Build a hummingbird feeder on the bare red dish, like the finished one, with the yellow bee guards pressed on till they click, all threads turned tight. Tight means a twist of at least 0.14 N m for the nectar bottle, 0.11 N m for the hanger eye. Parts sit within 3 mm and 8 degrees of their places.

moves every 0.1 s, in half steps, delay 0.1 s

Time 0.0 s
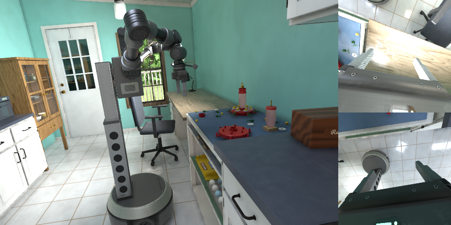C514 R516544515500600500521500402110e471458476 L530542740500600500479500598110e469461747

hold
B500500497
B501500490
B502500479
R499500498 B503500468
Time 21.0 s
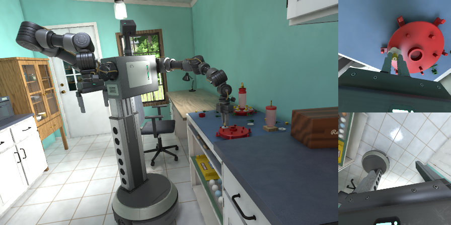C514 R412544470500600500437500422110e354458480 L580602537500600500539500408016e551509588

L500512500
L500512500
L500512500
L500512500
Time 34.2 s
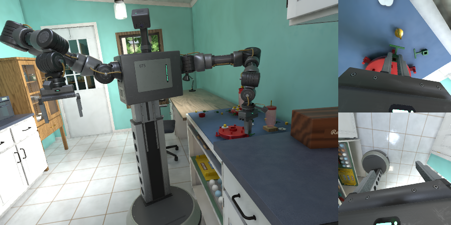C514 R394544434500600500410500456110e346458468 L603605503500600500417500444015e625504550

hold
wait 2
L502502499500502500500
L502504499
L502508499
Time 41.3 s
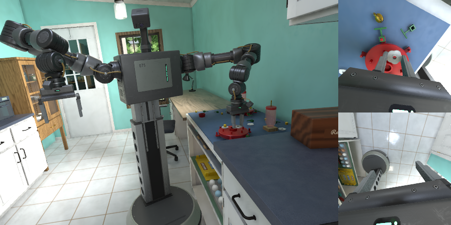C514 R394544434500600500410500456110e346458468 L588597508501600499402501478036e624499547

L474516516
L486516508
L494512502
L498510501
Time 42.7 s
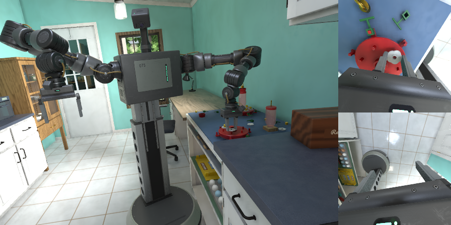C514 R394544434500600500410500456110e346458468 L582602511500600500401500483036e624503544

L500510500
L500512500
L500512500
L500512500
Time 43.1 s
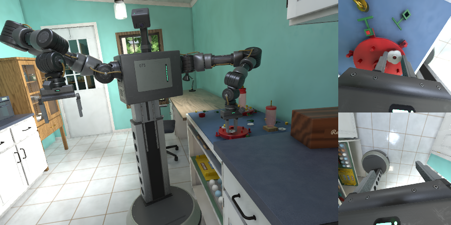C514 R394544434500600500410500456110e346458468 L582604511500600500401500483036e624505544

L500512500
L500512500500500500511
hold
hold
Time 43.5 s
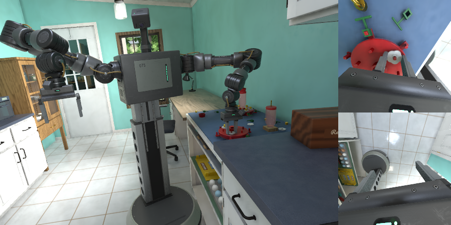C514 R394544434500600500410500456110e346458468 L582607511500600500401500483036e623507544

hold
hold
hold
L500482500
L506464499500496500504
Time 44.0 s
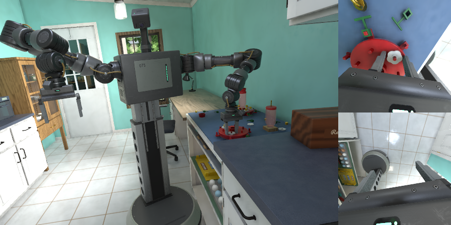C514 R394544434500600500410500456110e346458468 L582607511500600500401500483047e623506544

L530454494500490500500
L559454485500482500500
L584468477500478500500e507472543
L598488475500476500500e504484535
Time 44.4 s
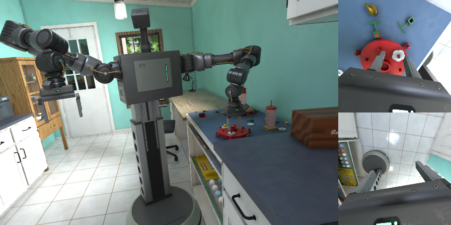C514 R394544434500600500410500456110e346458468 L588599509500600500403500477051e625502549

L600502474500478500500
L602506473499480498500
L602510473499480498500
L602512473499480498500
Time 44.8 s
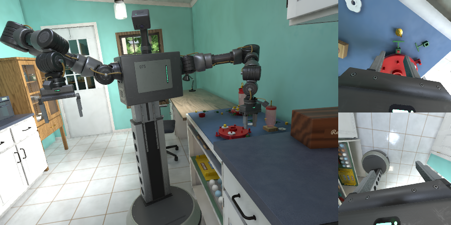C514 R394544434500600500410500456110e346458469 L608598504500600500408500461051e626500555

L600512474500482500500
L599510472500482500500
L594512475501480497500
L585516479501480497500e494508461
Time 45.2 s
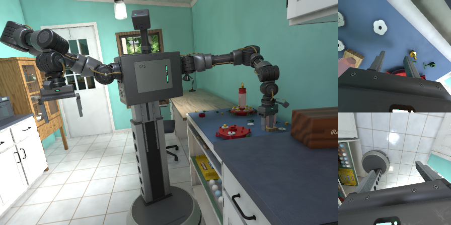C514 R394544434500600500410500456110e346458469 L630600499499600500414499449051e625502553

L572518480499486498500e491510460
L556520484499492498500
L533520490
L512516497
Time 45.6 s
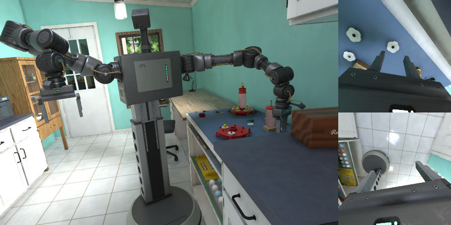C514 R394544434500600500410500456110e346458468 L645603495500600500420500440051e624504545

L500510500
hold
hold
hold
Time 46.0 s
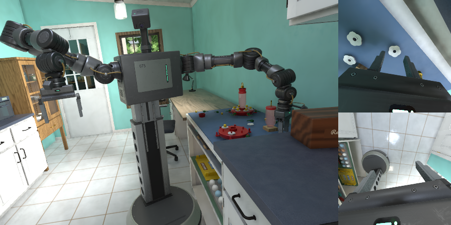C514 R394544434500600500410500456110e346458468 L646606494500600500420500440051e623506543

L500514500500502500500
L500530500500504500500
L501540502
L500540500
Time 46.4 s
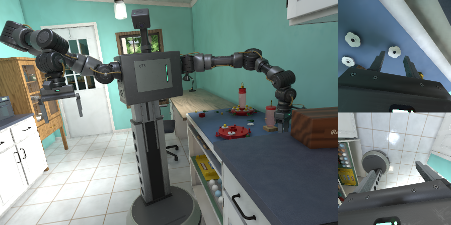C514 R394544434500600500410500456110e346458468 L646609494500600500419500441051e623508542

L500530500
L498520501
L500508500
hold
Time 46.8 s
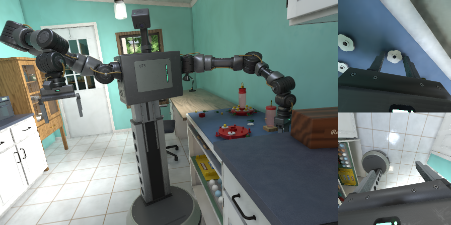C514 R394544434500600500410500456110e346458468 L646615494500600500419500441051e622512541

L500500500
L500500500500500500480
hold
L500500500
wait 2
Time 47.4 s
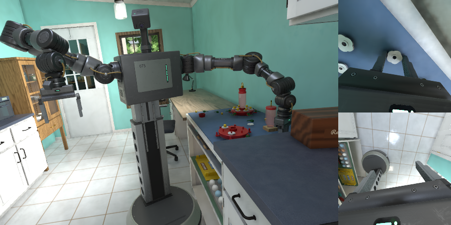C514 R394544434500600500410500456110e346458468 L646616494500600500419500441036e622512541

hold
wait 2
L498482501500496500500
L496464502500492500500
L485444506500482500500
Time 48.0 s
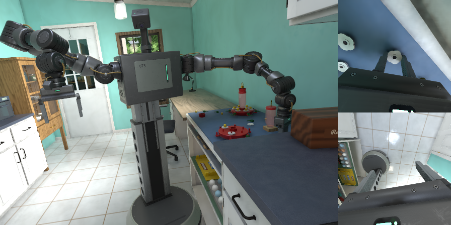C514 R394544434500600500410500456110e346458468 L646613494500600500420500440036e623511541

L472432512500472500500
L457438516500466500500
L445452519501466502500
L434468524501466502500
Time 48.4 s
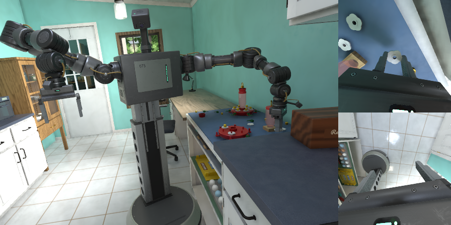C514 R394544434500600500410500456110e346458468 L639601497501600500434500425037e625505549

L425478528501464502500e506490539
L411488532500464500500e503494533
L406492534500464500500e503498527
L404494535501464502500e502504521
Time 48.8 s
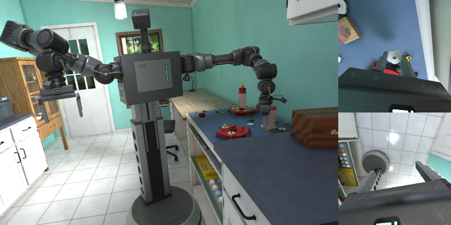C514 R394544434500600500410500456110e346458469 L623597503501600500455500411036e626502557

L409496533501464502500e504502514
Re500500500 L419502530501466502500e500504504
L434504524501470502500
L449510518501480502500
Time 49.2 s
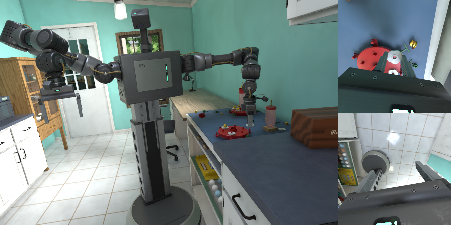C514 R394544434500600500410500456110e346458468 L605596509501600500478500402036e626503560

L458512514501488502500
L472516510
L486516504
L494514502
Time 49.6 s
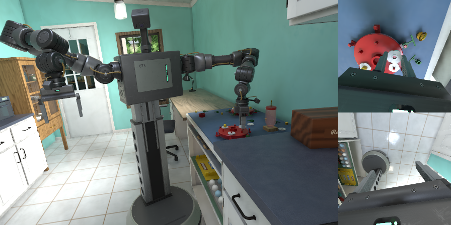C514 R394544434500600500410500456110e346458468 L598599512500600500486500401036e626505559

L498510501
L500506500
hold
hold
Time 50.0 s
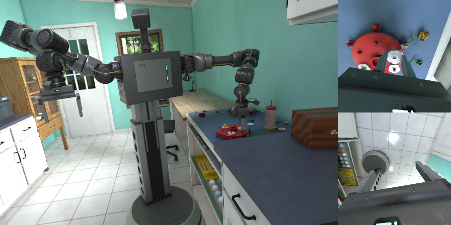C514 R394544434500600500410500456110e346458468 L597601512500600500486500401036e626506558

L500500500
L502502499
L502504499
L502508499
L500510500
L500512500499500498500
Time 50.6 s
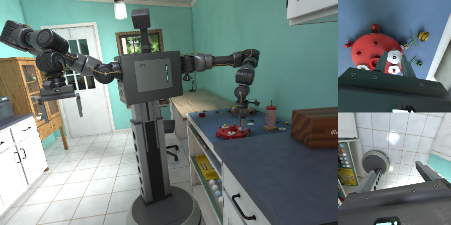C514 R394544434500600500410500456110e346458468 L598602512500600500486500401036e626506558

L500512500
L500514500
L500512500
L500512500
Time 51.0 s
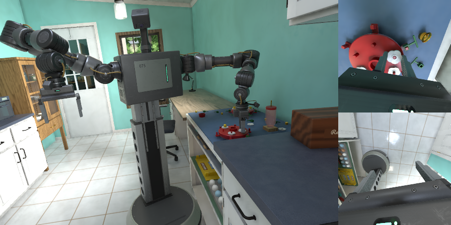C514 R394544434500600500410500456110e346458468 L597605512501600500486500401036e626508557

L500512500
L500510500500500500511
hold
hold
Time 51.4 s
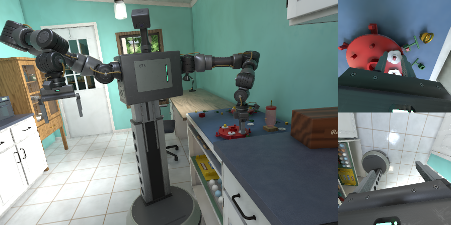C514 R394544434500600500410500456110e346458468 L597607512501600500486500401036e626509557

hold
hold
hold
hold
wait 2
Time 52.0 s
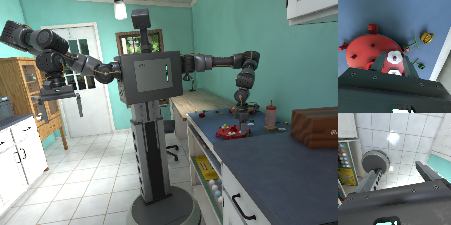C514 R394544434500600500410500456110e346458468 L597607512501600500486500401047e626509557

hold
L501478502500498500500
L506458508500494500482
L524450531498484501500
L544456557500476500500
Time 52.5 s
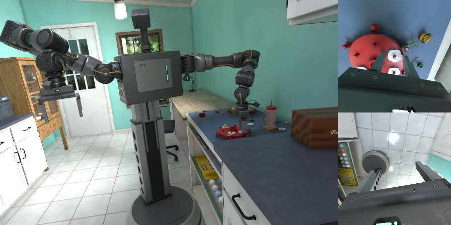C514 R394544434500600500410500456110e346458468 L598603512501600500488500401047e626507558

L560472579501472502500
L570490587500470500500
L574502590500470500500
L574506590500472500500
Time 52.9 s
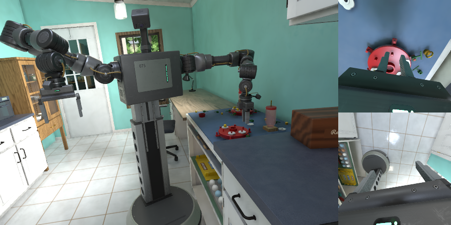C514 R394544434500600500410500456110e346458468 L609596526500600500507500400029e626506580

L572508591500474500500
L574508590502474499500
L577508589502472499500
L580510585500468500500
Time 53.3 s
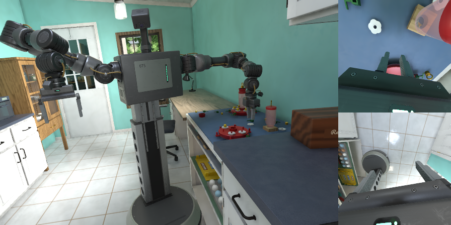C514 R394544434500600500410500456110e346458468 L624598545500600500526500403029e621508602

L584510579499466498500e476508550
L589508570499468498500e485510530
L597508554502472499500e498504501
L604508538502476499500
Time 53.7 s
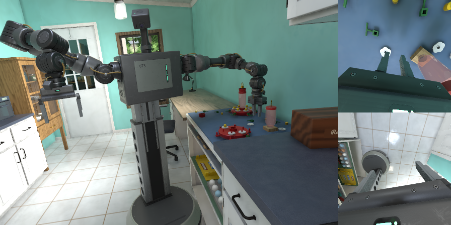C514 R394544434500600500410500456110e346458468 L642600562500600499547499412029e616509613

L606508509502476499500
L602508484499476498500
L590512472499480498500
L570516476501486497500
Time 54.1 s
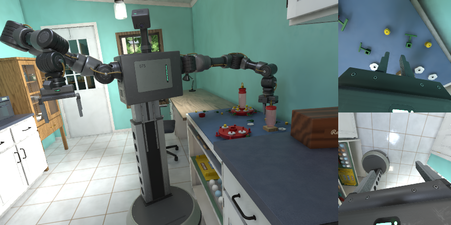C514 R394544434500600500410500456110e346458469 L663602566499600499562500422029e621508603

L540520483501492497500
L514518492
L501510497
L499504498500500500500
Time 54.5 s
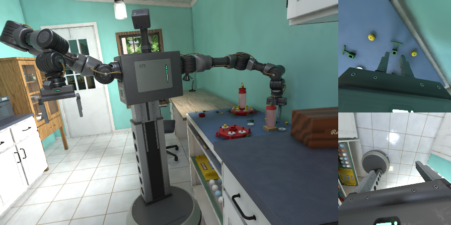C514 R394544434500600500410500456110e346458469 L673606563500600500568500426029e624510591

L499500498
hold
hold
L500500500
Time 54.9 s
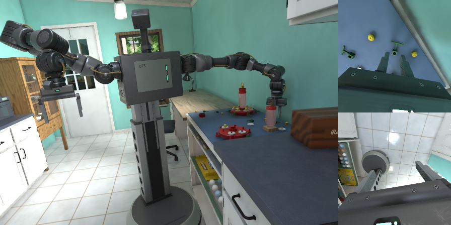C514 R394544434500600500410500456110e346458469 L672606563500600500568500426029e624510591

L500502500
L499514498500502500500e502494490
L499528498500504500500e503500486
L501536497500504500500
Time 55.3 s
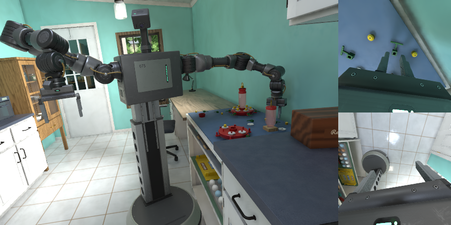C514 R394544434500600500410500456110e346458468 L672607563500600500567500426029e625509590

L500538500
L499530498
L500518500
L500508500
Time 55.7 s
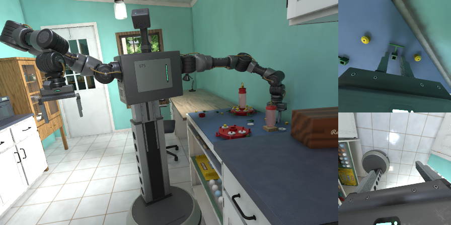C514 R394544434500600500410500456110e346458468 L672614562500600500566500425029e625512586

L500502500
hold
L500500500500500500478
hold
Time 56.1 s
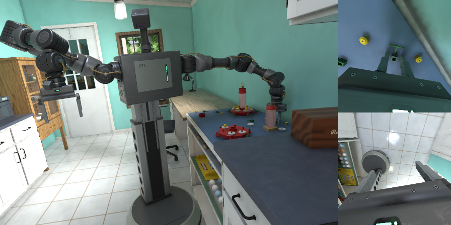C514 R394544434500600500410500456110e346458468 L672615562500600500566500425029e625512586

hold
hold
hold
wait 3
L498480501
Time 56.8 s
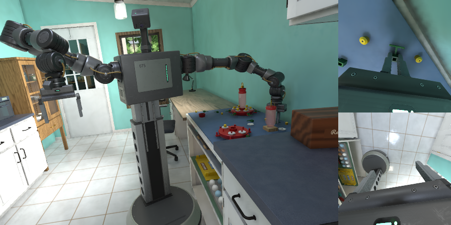C514 R394544434500600500410500456110e346458468 L672615562500600500566500425015e625512586

L496460500
L486434497
L471420493500504500500
L444424487500514500500
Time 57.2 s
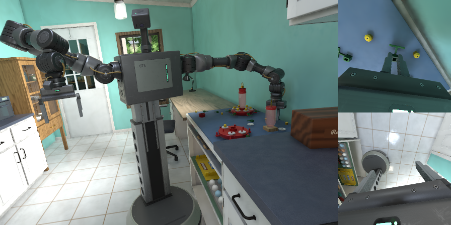C514 R394544434500600500410500456110e346458468 L671608562500600500566499425015e624509591

L422442481501524502500
L407468477501530502500
L399488472501530502500
L397498464501530502500
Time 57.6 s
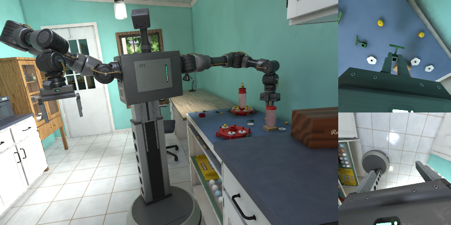C514 R394544434500600500410500456110e346458468 L657595559501600500555499416015e621507603

L398500455501530502500
L404500444501530502500
L411502434499532503500
L417504425499532503500
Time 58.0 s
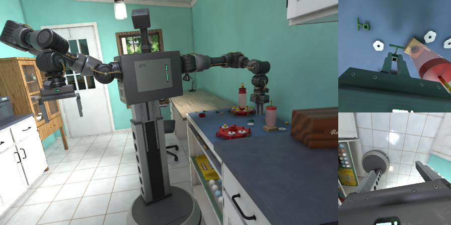C514 R394544434500600500410500456110e346458468 L637595550501600500536500407015e620507604

Re502500499 L425504421500530500500e523486427
L433510426500530500500
L444516435501528502500
L455528452501518502500
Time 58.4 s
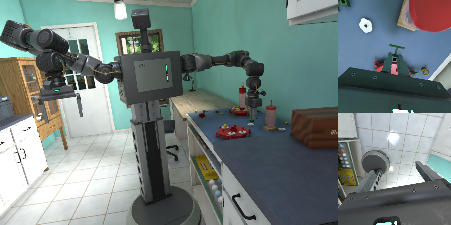C514 R394544434500600500410500456110e346458468 L622596534501600500514500401015e625505590

L471534467
L484532483
L495524493498500501500
L499514498
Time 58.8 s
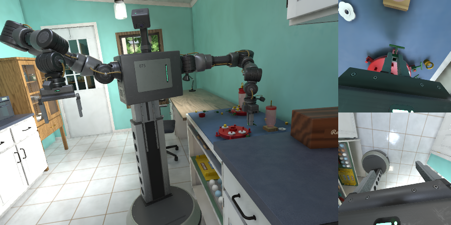C514 R394544434500600500410500456110e346458468 L615602526500600501506500400015e626506579

L500508500
L500506500
hold
hold
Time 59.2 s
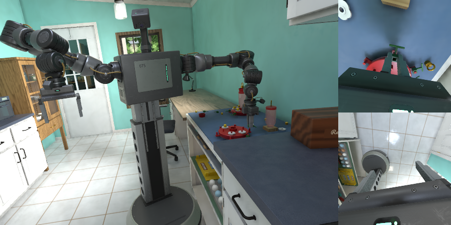C514 R394544434500600500410500456110e346458468 L615605526500600500506500400015e626507578

hold
L500500500
L498502501
L498506501500502500500
L500510500
L502512499
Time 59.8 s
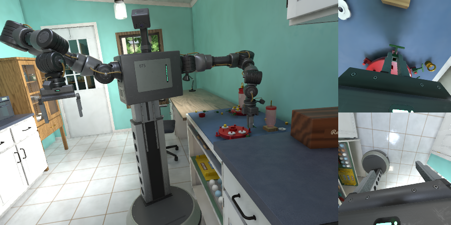C514 R394544434500600500410500456110e346458468 L614605526500600500506500400015e626507578

L500512500
L500512500
L500512500
L500510500
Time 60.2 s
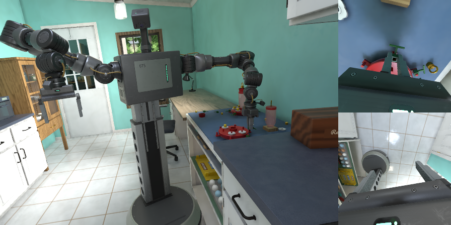C514 R394544434500600500410500456110e346458468 L615608526500600500505500400015e627508577

L500510500
L500512500
L498510501500500500511
hold
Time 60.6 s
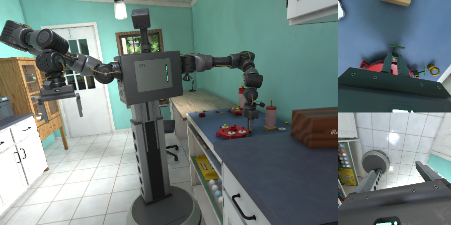C514 R394544434500600500410500456110e346458468 L615610526500600500505500400015e627509577

L500500500
hold
hold
hold
L500482500
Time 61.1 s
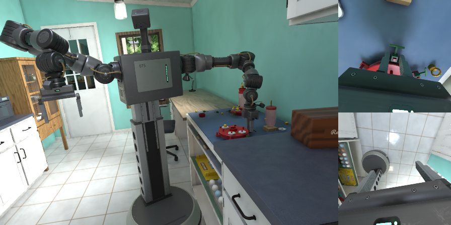C514 R394544434500600500410500456110e346458468 L614611526500600500505500400026e627510577

L503462503500498500504
L517444519500494500500
L534438540500490500500
L554452559500486500500
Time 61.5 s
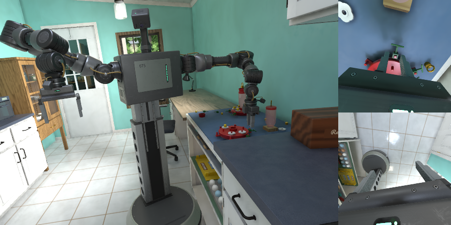C514 R394544434500600500410500456110e346458468 L617602528500600500508500400030e626507580

L566472572500484500500
L571488578500484500500
L573494578500486500500
L573498579502488499500
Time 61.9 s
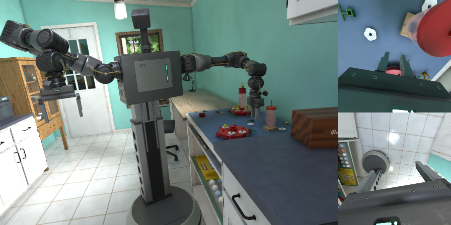C514 R394544434500600500410500456110e346458468 L630597543500600499519499402030e622507598

L573498579502488499500
L572500580502488499500
L573500579500488500500e482508534
L573500579500486500500e485510526
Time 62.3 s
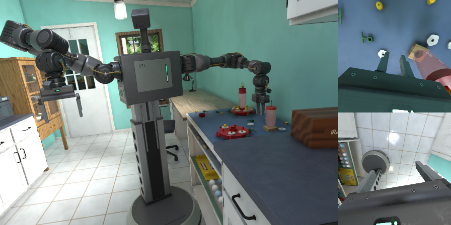C514 R394544434500600500410500456110e346458468 L645596560500600500527500404030e618508609

L572502576500486500500e488506518
L568510571501488497500e496504506
L560522563501488497500
L544532546
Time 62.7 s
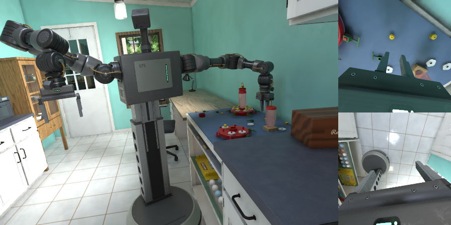C514 R394544434500600500410500456110e346458468 L660598575500600499536500407030e616509613

L531538530
L514532513
L504522505
L500512500
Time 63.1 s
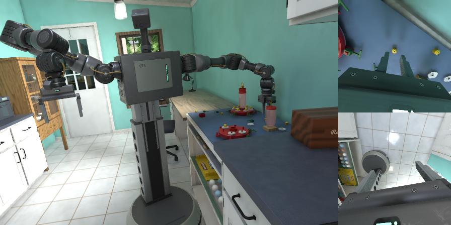C514 R394544434500600500410500456110e346458468 L665605581500600500538500408030e618509610

hold
hold
hold
L500514500
L500528500
